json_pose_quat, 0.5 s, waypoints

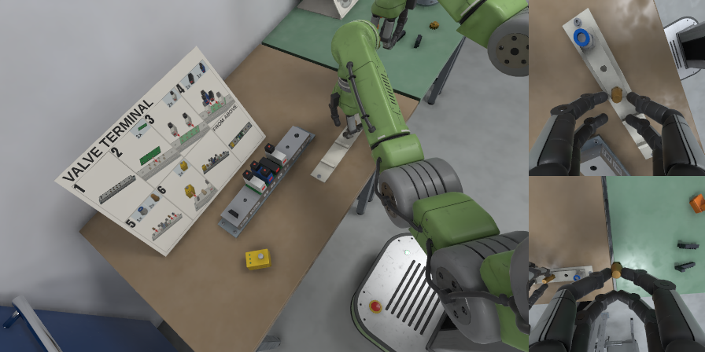R 479 -335 137, 0 0 -100, -4 -100 0, 9, tips 18 -13 146, 18 12 146, -18 6 146, -18 -5 146. L 455 -126 38, 0 0 -100, -87 49 0, 26, tips 18 21 147, 18 -21 146, -18 -20 147, -18 21 147. Base. Camera 228 330 699, 42 -28 -86, -77 -61 -18
{"right": {"position": [0.479, -0.335, 0.137], "rotation": [0.002, 1.000, -0.022, -0.002], "gripper": 0.009, "thumb": [0.018, -0.013, 0.146], "index": [0.018, 0.012, 0.146], "middle": [-0.018, 0.006, 0.146], "ring": [-0.018, -0.005, 0.146]}, "left": {"position": [0.455, -0.126, 0.038], "rotation": [0.001, 0.507, -0.862, -0.002], "gripper": 0.026, "thumb": [0.018, 0.021, 0.147], "index": [0.018, -0.021, 0.146], "middle": [-0.018, -0.020, 0.147], "ring": [-0.018, 0.021, 0.147]}, "base": [0.000, 0.000, 0.000]}

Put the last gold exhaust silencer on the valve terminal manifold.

{"right": {"gripper": 0.000, "thumb": [0.018, -0.002, 0.142], "index": [0.018, -0.002, 0.139], "middle": [-0.018, -0.008, 0.139], "ring": [-0.018, 0.010, 0.138]}, "left": {"gripper": 0.009, "thumb": [0.018, 0.011, 0.147], "index": [0.018, -0.012, 0.147], "middle": [-0.018, -0.011, 0.147], "ring": [-0.018, 0.013, 0.147]}}
